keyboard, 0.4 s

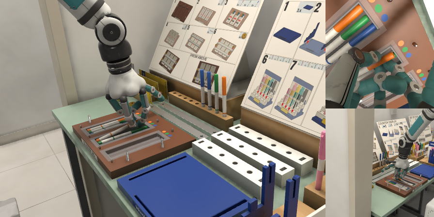R -107 357 769, 11 99 6, 52 0 -85, 8, tips 0 -10 146, 110 -36 130, 7 11 147, -7 11 147, 20 7 93. Base. Camera 392, -3 39 92, 100 9 0

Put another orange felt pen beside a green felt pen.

> z15 thumb 0 -19 4 middle 8 14 4 ring -8 14 4
